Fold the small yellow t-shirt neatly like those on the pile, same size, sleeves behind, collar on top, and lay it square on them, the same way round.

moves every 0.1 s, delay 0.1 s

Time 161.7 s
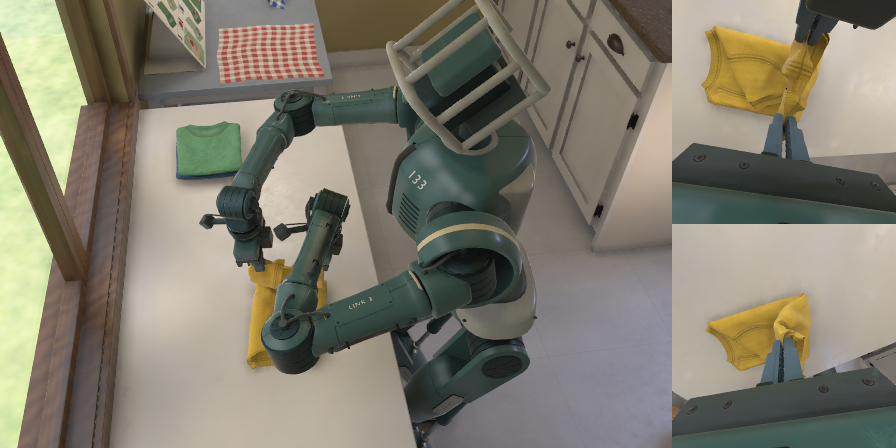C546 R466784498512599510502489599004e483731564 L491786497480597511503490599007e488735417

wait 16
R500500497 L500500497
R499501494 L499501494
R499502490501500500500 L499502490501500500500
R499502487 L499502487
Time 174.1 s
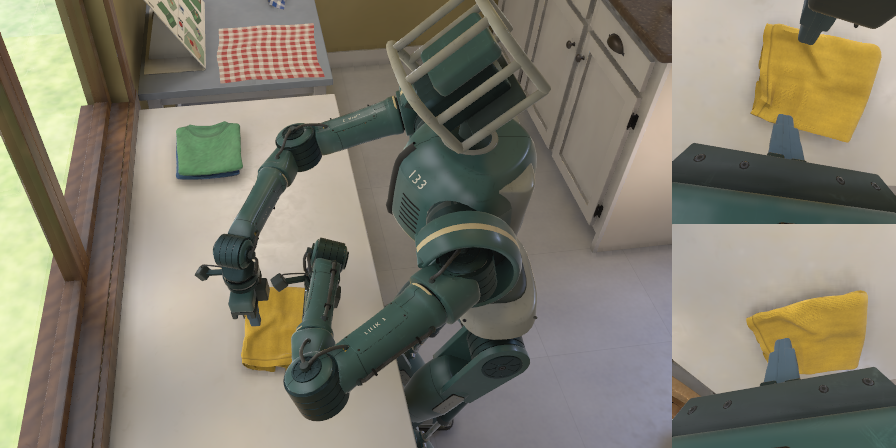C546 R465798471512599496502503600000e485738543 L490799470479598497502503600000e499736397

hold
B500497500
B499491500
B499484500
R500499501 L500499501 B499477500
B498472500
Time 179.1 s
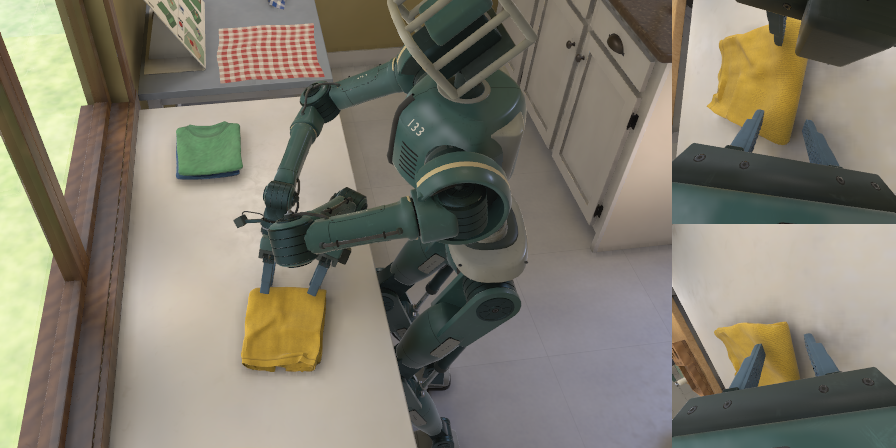C546 R466812506485581444502557582056e495757609 L492814505461576448502558582055e486736473

R499503492 L499502493
R499503490 L499501493
R499503489 L499501491
R500503491 L499502492
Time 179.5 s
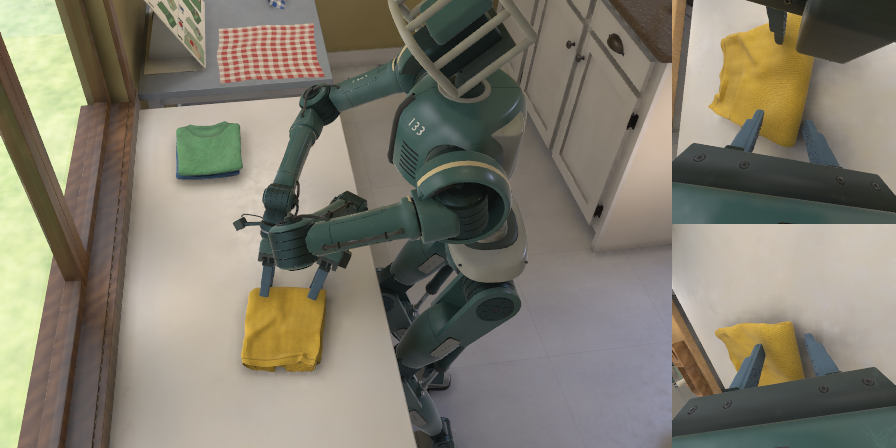C546 R466812503485582444503556582056e495757606 L492814502461576448502557582055e486736471

R499503493 L499502494
R499503495
hold
hold
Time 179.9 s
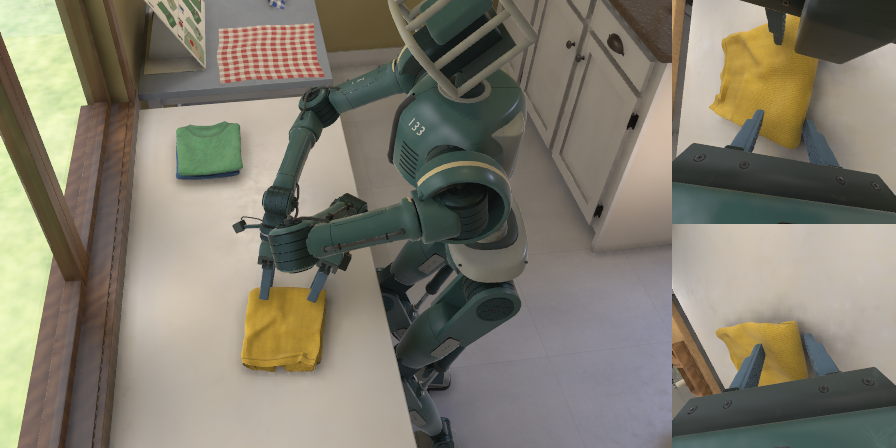C546 R466813502485582445503556583056e494757604 L492814501461576448503557582055e486735469

R499501495 L499500496
R499500494
R499500493 L499500496
R499500494 L500500496
R499500494 L500500496
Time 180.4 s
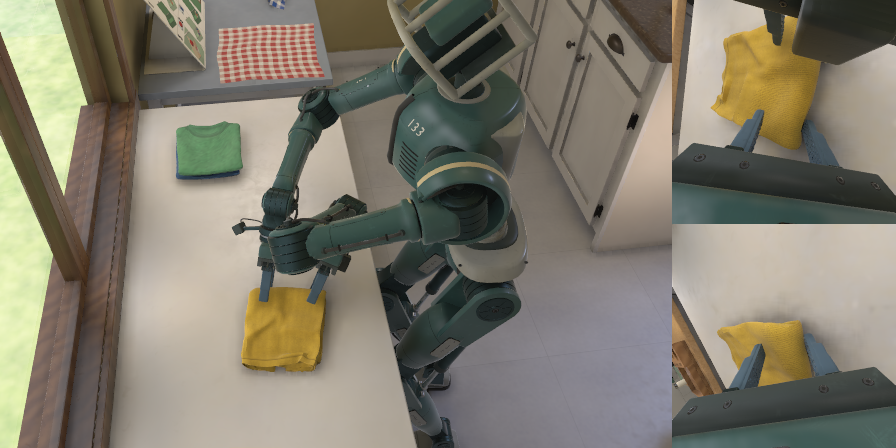C546 R465812500485582444503557582056e494757603 L491814499461576448502557582055e487735468

R499500495499500501495 L500500496500500500496
R500501497
R500501499500500500496 L499501500500500500493
R500501500
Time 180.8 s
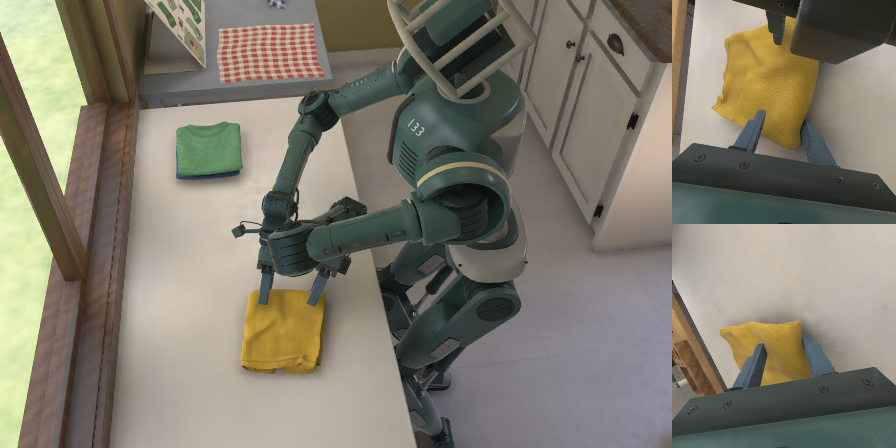C546 R465813498484581444502557582051e494758601 L491814498461576448503557582051e487735467

R500501501500500500495 L500502501500500500496
hold
R500502501500500500496 L500501500500500500495
L500501500
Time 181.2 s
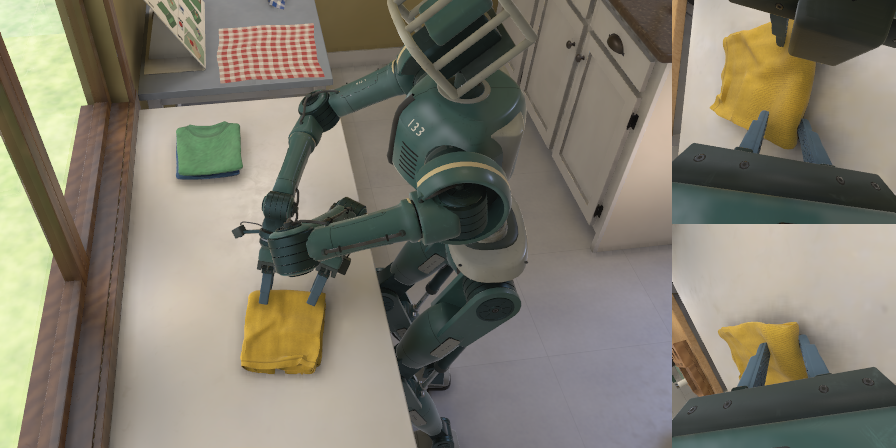C546 R465813498485581444502557582042e494758601 L491814498461576448503557582042e487735467

R500502500500500500496 L500502500500500500496
L500502501
R500501501500500500496 L500502501500500500496
R500501501
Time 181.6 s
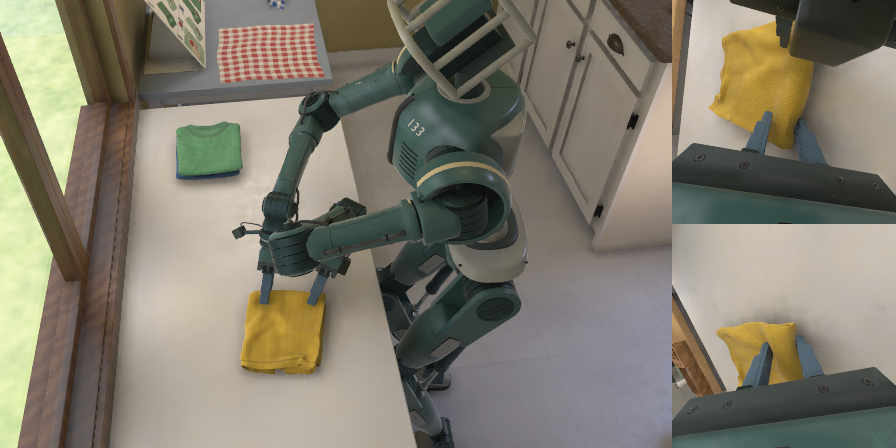C546 R465814498485581444502557582034e494758601 L491815498461576448503557582034e487735468

R500502501500500500495 L500501500500500500496
L500501501
R500502501500500500496 L500502501500500500495e499498504
hold
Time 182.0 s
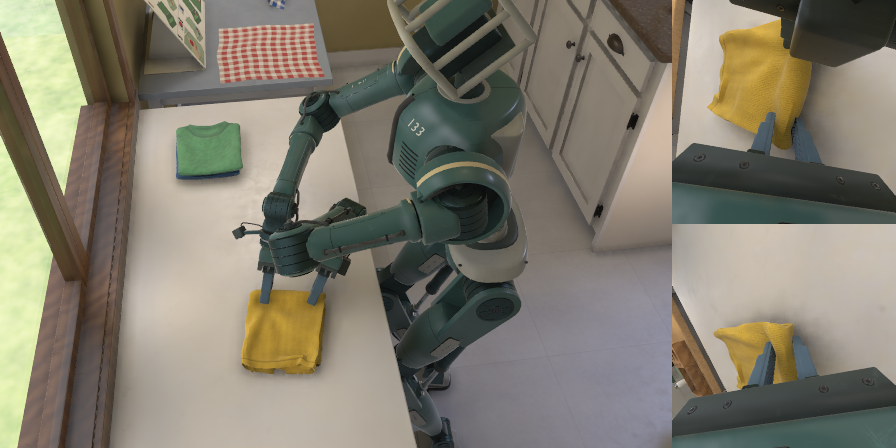C546 R465814498485581444502557582025e495758601 L491816499461576448502557582026e487736468

R500502501500500500496 L500502500500500500496
R500502500
R500502500500500500495 L500502500500500500495
R500502500 L500502501
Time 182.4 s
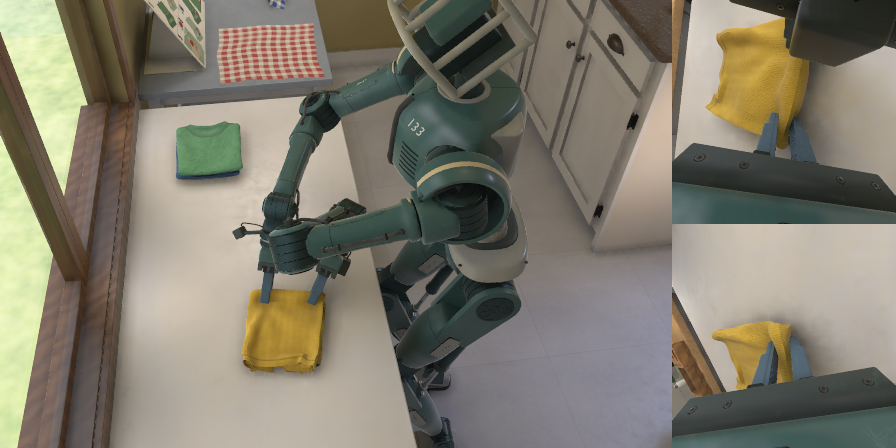C546 R465815499485581443502557582018e495759602 L491816499461576448502557582017e487735469

R500503501500500500496 L500503500500500500496
L500503500
R500503501
hold
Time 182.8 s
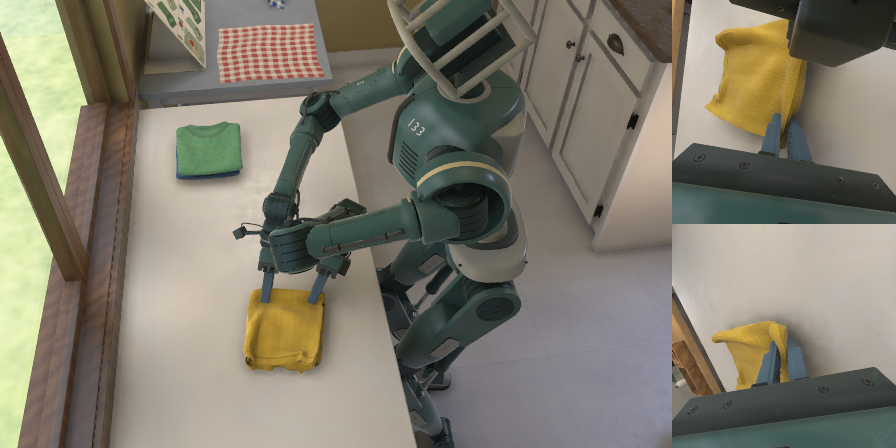C546 R465815499484581443502558581011e495759602 L491816499461576448502558582011e487736469

hold
R500503500501500500494 L501502499500500499495
R500503500501500500494 L501502499500500499495
R500503501
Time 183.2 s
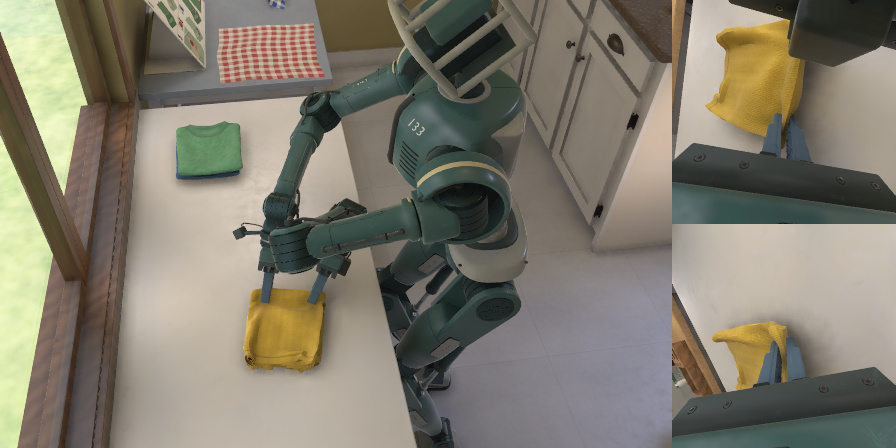C546 R465815499484581443502558581009e495759602 L491816499461575447502558581009e487736469

R500503501501500499500 L500503500
hold
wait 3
R500501502 L500500499
R500498502 L500498498502500500500
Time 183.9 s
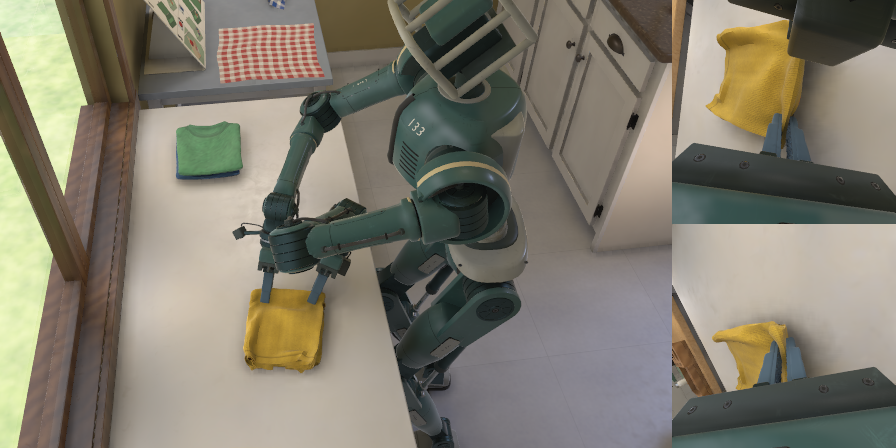C546 R465815499485581443502558581009e495759602 L491816499461575447502558581009e487736470

R500496501502500500500 L501496497
R500494500502500500500 L501494498502500499500
R500491499502500500500 L500491498
R499489498 L499489498502500500500
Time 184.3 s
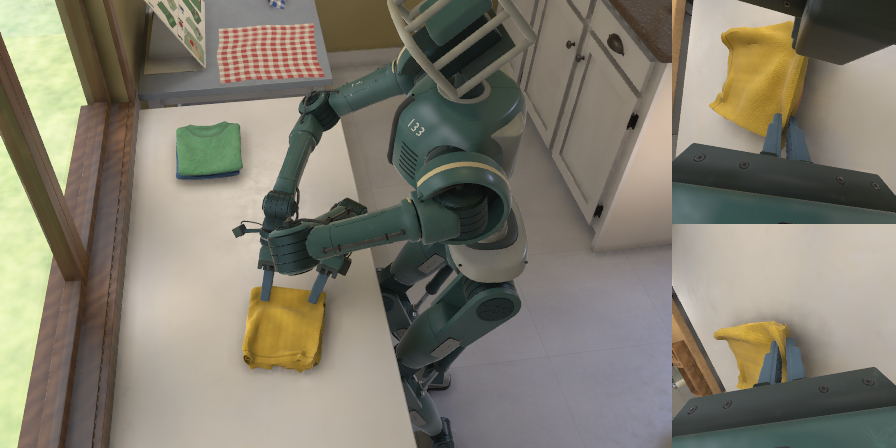C546 R466813499485582444502557582008e494758602 L491815498461576449502557582008e487734467

R499486497502500500500 L500487498502500500500
R499485497503500500500 L500485497502500500500
R499483496503500500500 L500484497503500500500
R499482496503500500500e492486493 L500483496504499500500
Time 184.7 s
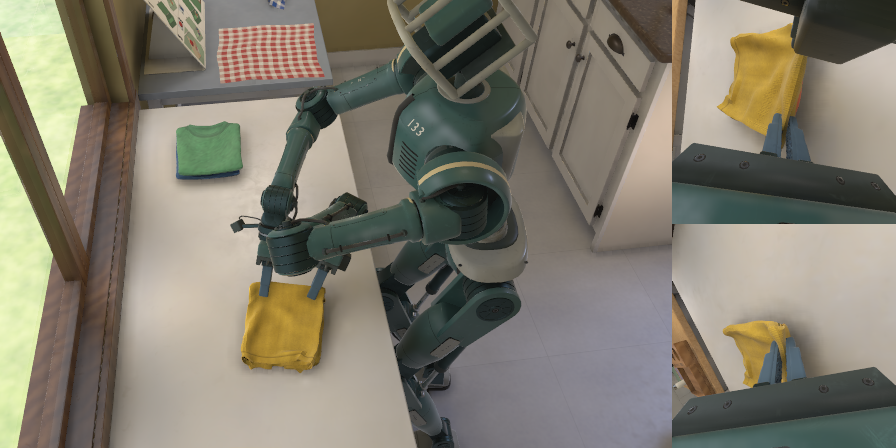C546 R465808498485583447502554584008e492755600 L491809497461578451503554584008e486730464

R499480496504500500500 L499481496504499500500
R499479496505500500500 L499479496504500500500
R499478494505500499500 L499478495505500499500e504478483
R498478494506500499500 L500478494506500499500e506479479
